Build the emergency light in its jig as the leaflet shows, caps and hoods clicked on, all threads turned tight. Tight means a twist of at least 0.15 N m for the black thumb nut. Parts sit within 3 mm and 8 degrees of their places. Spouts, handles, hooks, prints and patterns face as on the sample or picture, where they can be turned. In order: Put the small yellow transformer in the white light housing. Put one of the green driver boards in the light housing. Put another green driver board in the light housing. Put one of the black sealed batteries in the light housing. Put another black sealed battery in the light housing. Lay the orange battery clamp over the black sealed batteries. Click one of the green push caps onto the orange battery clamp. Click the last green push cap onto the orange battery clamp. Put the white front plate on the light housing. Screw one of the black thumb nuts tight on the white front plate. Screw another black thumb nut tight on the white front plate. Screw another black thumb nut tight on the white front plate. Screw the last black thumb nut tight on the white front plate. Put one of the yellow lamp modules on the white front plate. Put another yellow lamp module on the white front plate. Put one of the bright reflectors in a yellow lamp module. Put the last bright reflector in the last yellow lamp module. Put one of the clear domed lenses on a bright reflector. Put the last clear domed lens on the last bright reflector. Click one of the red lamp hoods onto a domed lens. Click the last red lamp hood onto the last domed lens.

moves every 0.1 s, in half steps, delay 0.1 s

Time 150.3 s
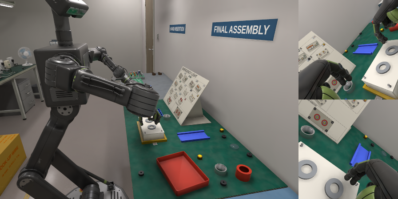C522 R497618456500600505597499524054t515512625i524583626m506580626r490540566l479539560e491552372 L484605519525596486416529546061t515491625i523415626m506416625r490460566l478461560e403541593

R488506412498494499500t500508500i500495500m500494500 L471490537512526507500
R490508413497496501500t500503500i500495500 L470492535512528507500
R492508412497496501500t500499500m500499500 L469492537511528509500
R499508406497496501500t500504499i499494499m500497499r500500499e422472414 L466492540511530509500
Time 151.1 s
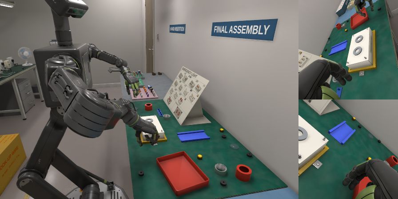C522 R495622416499600503595500531036t515521625i524572626m506572625r490540566l479539560e457543335 L470602537508600495441509580061t515491625i523415626m506416625r490460566l478461560e388538592

R472512407497496501500r501500500 L472498534507528509500
R476520414497496501500 L478502525505522509500
R485528428497496501500 L486504518504514506500
R492534453
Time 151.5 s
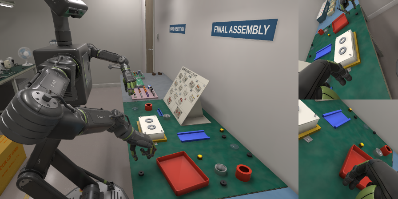C522 R490625397499600502594501533036t515521625i523572626m506573625r490540566l479539560e436539328 L464601544502600499456502590061t515491625i523415626m506416625r490460566l478461560e387538592

R497530477
R499516491
R501504498 L500500500
hold
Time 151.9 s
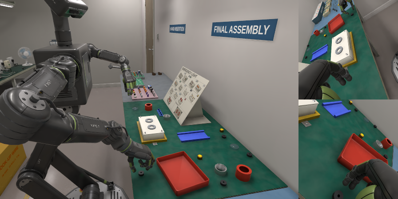C522 R490630392499600501594501534036t515521625i523572626m506573625r491540566l479539560e435539328 L464602544501600500457501591061t515491625i523415626m506416625r490460566l478461560e387538592

hold
hold
hold
R501498503
L500500500
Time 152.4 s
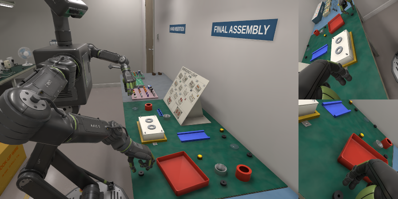C522 R490630392499600501594501534036t515521625i523572626m506573625r491540566l479539560e436539328 L464602544501600500457501590061t515491625i523415626m506416625r490460566l478461560e387538592

R502498501 L499500502500502500500
hold
L500498500
R500500500
R501512503498498499500
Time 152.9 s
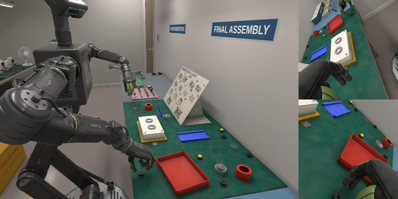C522 R490630392499600501594501534036t515521625i523572626m506573625r491540566l479539560e436539328 L464602545501600500458501591061t515491625i523415626m506416625r490460566l478461560e387538592

R501528503
R502532501
R500526500
R498514499
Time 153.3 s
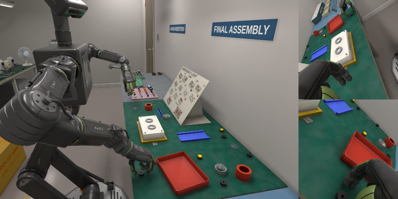C522 R490636393499600500594501535036t515521625i523572626m506573625r491540566l479539560e441541329 L464602545501600500458501591061t515491625i523415626m506416625r490460566l478461560e387538592

hold
hold
R500500500t500506500i500495500m500496500
R500502500m500495500
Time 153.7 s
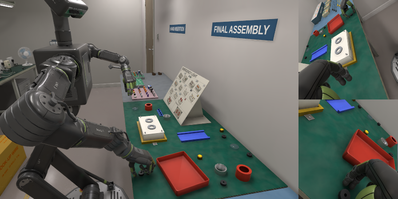C522 R490637393499600500594501535035t515521625i523571626m506572625r491540566l479539560e442541329 L464602545501600500458501591061t515491625i523415626m506416625r490460566l478461560e387538592

Rt500507500i500495500
Rt500508499i500494500m500495500
R503502499t501508499i500495500m500495500
Rt501508499i500494500m500495500
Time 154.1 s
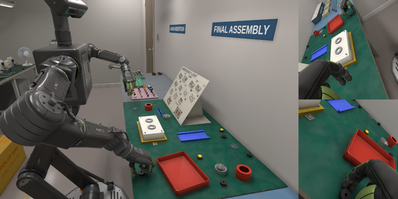C522 R490637393499600500594501535023t515526625i524564626m506565625r491540566l479539560e442541329 L463602545501600500458501591061t515491625i523415626m506416625r490460566l478461560e387538592

Ri500494500m500495500
Rt500500499i500499500m500495500
Rm500495500
R498498499m500495500
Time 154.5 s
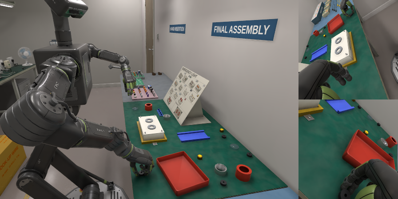C522 R490637393499600500594501535018t515528624i524561626m506560625r491540566l479539560e442541329 L464602545501600500458501591061t515491625i523415626m506416625r490460566l478461560e387538592

R498480499500496500500t500504499i500496499m500499499
R499458506500492500500t501510498i499494498m500498498r500500498l500500498
R500440526500486500500r500500497
R498436551500482500500t501510498m500497499l501500497
